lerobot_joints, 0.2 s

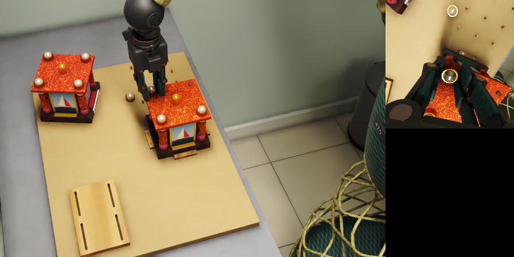R joints 146 19 15 111 -35 -44 101, 692 -228 159, -1 0 -100, -95 -31 0, 28. Torso joints 595. Camera 691 693 1077, -7 -64 -76, -99 11 0
{"j1.pos": 146.4, "j2.pos": 19.0, "j3.pos": 14.6, "j4.pos": 111.1, "j5.pos": -35.1, "j6.pos": -44.3, "j7.pos": 101.2, "grip.pos": 25, "t1.pos": 594.9}

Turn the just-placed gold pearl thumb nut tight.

{"j1.pos": 144.4, "j2.pos": 24.7, "j3.pos": 19.8, "j4.pos": 111.1, "j5.pos": -43.7, "j6.pos": -48.2, "j7.pos": 79.0, "grip.pos": 25, "t1.pos": 595.1}
